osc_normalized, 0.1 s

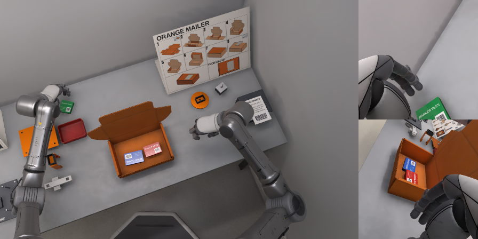R 541 -235 911, 0 -1 -100, 0 100 -1, 29, tips 15 28 134, 25 74 136, 7 73 135, -11 43 71. L 707 379 836, -2 1 -100, -98 20 3, 68, tips 12 -9 134, 26 -93 135, 6 -93 135, -11 -43 71. Base. Camera 210 -139 2099, 32 0 -95, 1 -100 0

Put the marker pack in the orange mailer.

[0.000, 0.000, 0.000, 0.000, 0.000, 0.000, 0.43, 0.000, 0.000, 0.000, 0.000, 0.000, 0.000, 0.000, 0.000, 0.000, 0.000, 0.000, 0.000, 0.000, 0.006, -0.081, 0.000, 0.000, 0.000, -0.32, 0.000, 0.000, 0.000, 0.000, 0.000, 0.000, 0.000, 0.000, 0.000, 0.000, 0.000, 0.000, 0.000, 0.000, 0.000]
